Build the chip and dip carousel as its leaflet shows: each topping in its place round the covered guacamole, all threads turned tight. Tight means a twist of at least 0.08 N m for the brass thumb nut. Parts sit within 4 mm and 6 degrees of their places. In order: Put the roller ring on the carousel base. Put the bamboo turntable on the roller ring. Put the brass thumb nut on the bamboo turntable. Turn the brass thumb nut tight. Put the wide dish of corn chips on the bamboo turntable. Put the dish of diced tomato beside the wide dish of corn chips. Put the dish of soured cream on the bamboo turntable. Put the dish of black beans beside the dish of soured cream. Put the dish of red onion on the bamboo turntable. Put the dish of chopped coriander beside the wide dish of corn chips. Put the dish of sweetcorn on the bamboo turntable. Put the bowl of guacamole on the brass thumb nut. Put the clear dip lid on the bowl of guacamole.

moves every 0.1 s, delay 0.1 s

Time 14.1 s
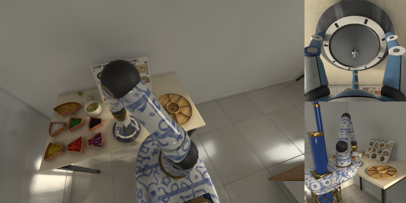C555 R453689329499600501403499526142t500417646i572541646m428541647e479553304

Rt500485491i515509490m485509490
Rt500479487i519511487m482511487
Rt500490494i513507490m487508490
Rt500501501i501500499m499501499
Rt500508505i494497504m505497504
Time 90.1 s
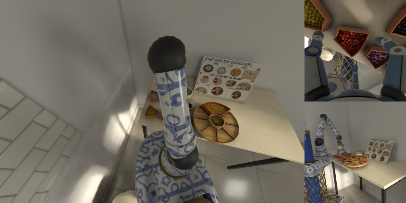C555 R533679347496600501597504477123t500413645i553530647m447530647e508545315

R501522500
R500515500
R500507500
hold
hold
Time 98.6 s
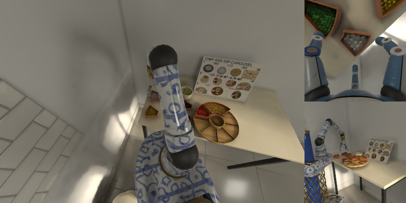C555 R501673398505600499401505512124t500413645i553531646m447530646e507560334

hold
hold
R500499499
R499505500
R497516501500500501500
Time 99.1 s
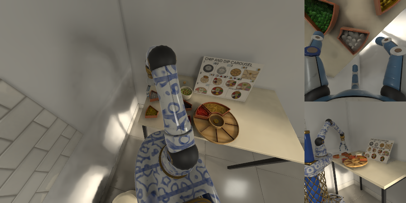C555 R499673399504600500401504512124t500413645i553531646m447530646e506561334

R497525501500501501500
R497529500
R498526499
R499520500
R500512500
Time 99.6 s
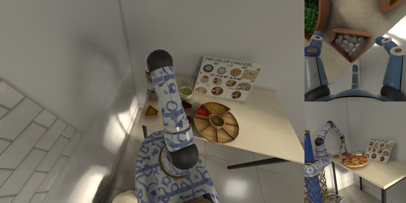C555 R498685399504600499401504513124t500413645i553531646m447530646e505567339

hold
hold
hold
R501500499t500504501i488493501m512493501
hold
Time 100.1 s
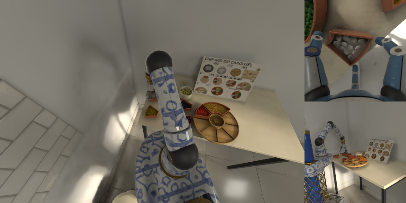C555 R498687399504600500401504513124t500413645i553531646m447530646e505569340

R500500500t500504501i488493500m512493500
Rt500504501i491495499m509496499
Rt500505501
Rt500505501i497498500
Rt500506501i497497500m502498500
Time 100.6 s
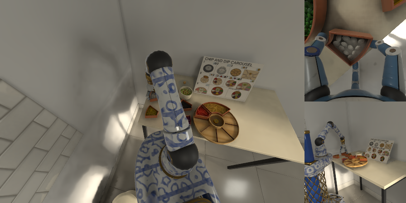C555 R498688399504600500401504513096t500421647i538523646m462523646e505569340

Rt500507500i497497500m501499500
Rt500508501i496496501m501498501
Rt500508501i496495501m502497501
Ri496494500m502496501
Ri496493499m503495500
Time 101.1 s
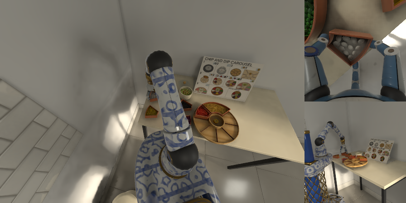C555 R498687399503600500401503513092t500425646i537522648m462523647e505569340

R500498500i497493498m503494499
R500489500i498494498m503494498
R501477499
R504460497
R510449492500499500500
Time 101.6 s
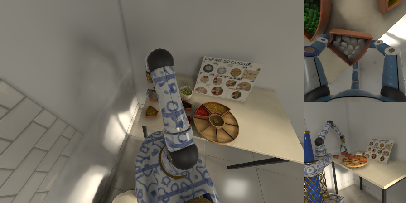C555 R498681398503600500401503513092t500425646i538522647m463522647e506566338

R525455480500498500500
R540469468499496500500
R549483460499495500500
R552493457499494500500
R553499456499494499500
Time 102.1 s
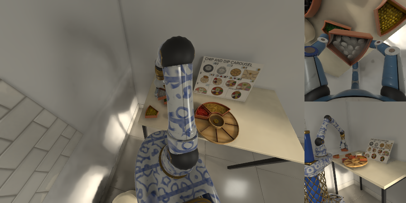C555 R516664384503600501400503507092t500425646i538522646m463522646e515549324

R553500456499495499500
R553499456499495499500
R554499455499495500500
R553499456499495500500
R553500456499494499500
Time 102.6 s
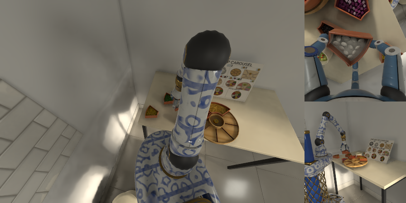C555 R543664361503600501400503497092t500425646i538522646m463522646e528540311

R553500456499494499500
R552499457499495499500
R550499459500495499500
R545499463500495499500
R535499472
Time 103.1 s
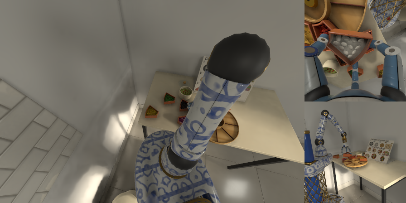C555 R570664339503600502401504487092t500425646i538522646m463522646e538537300

R524500481499498499500
R512500491
hold
hold
R500499500
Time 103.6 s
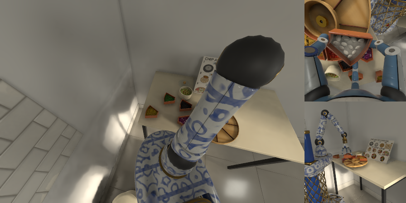C555 R579665332504600501401504484092t500425646i538522646m463522646e542537297

R500501500
R501510500499500501500e504505512
R501520500
R501524500
R500522499
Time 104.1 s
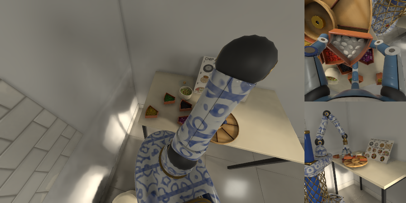C555 R579670332503600500401503484092t500425646i538522646m463522646e544538301

R500517499
R500512500
hold
hold
hold
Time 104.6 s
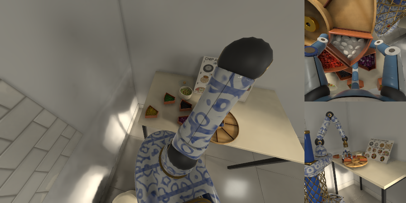C555 R579677332503600500401503485092t500425646i538522646m463522646e549542307

Rt500502502i512507500m488507500
R500500500t500507504
Rt500508504i512507500m488507500
Rt500508504i512507499m488507499
Rt500503503i506503500m493504500
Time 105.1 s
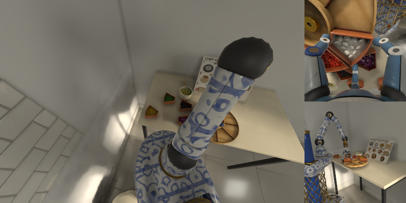C555 R579677332504600501401504485108t500427649i549528647m451528647e549542307

Rt500498500i502501500m496502500
Rt500489496
Rt500482492m501499500
Rt500483492
R500500500500499501500t500490495
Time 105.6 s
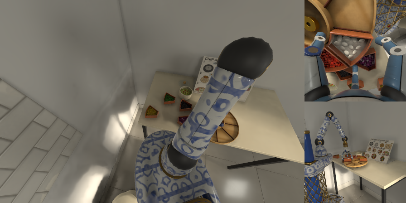C555 R579677332504600500401504485124t500414645i553530647m446531646e549542307

Rt500498499
Rt500503502
R500498501500501500500t500504503i500501500
R498491504500502500500t500504502
R495484511500504500500
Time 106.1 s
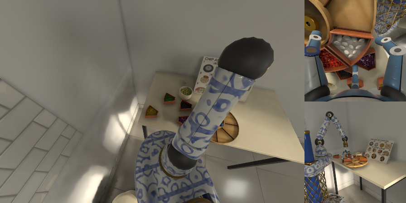C555 R579677332503600500401503485125t500411644i553531647m446531646e549542307

R487487528500509500500
R480494545500514499500t500501500
R474499557500518499500
R473499561500519499500
R473500558500519500500e477516532
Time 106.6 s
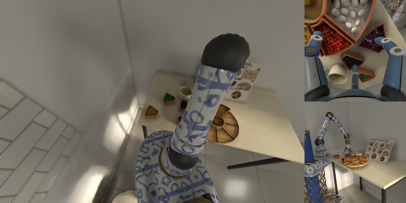C555 R570672353504600499400504507124t500414644i553531647m446531646e541543312

R476500553501517500500
R481500541501513499500
R488500527501509499500
R495500513
R498500505
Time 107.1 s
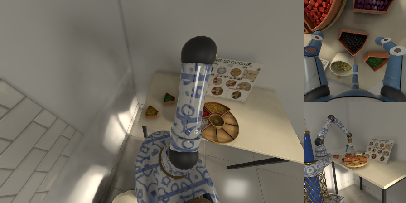C555 R560672374504600498405505531124t500414644i553531647m446531646e531550326

hold
hold
hold
hold
R501499500
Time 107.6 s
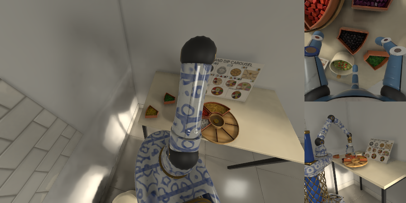C555 R560672374504600499405504531124t500414644i553531647m446531646e531550326

hold
R501500499
hold
hold
hold
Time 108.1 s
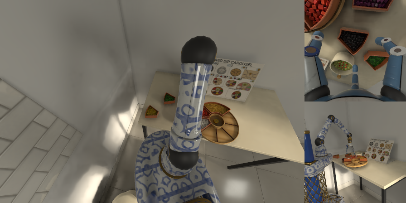C555 R560672374504600499405504531124t500414644i553531647m446531646e531550326

R498511501500501501500
R497523502
R497530502
R498529502
R499523500
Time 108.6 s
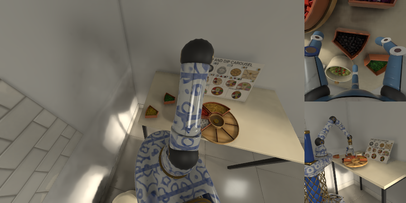C555 R559682375503600498405504531124t500414644i553531647m446531646e532554330

R500515500
R500508499
hold
R500500500
hold
